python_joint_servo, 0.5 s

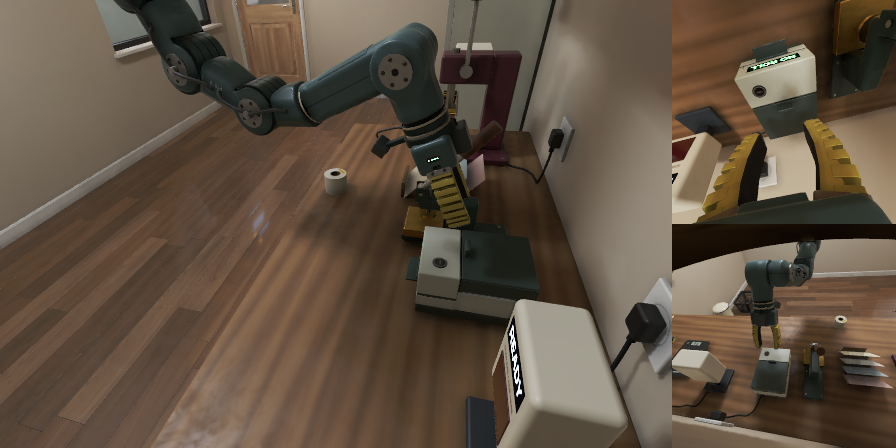R joints -79 26 27 64 5 -92 -9, 149 569 192, 0 42 -91, -100 1 0, 50. Torso joints 455. Base. Camera 639 526 514, -77 -25 -59, -27 96 -6
arm.servo_j([-1.386, 0.446, 0.479, 1.119, 0.079, -1.614, -0.159])
arm.gripper.move(0.050)
torso.move(0.455)
base.move(0.000, 0.000, 0.000)

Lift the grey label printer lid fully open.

arm.servo_j([-1.405, 0.515, 0.365, 0.980, 0.071, -1.429, -0.155])
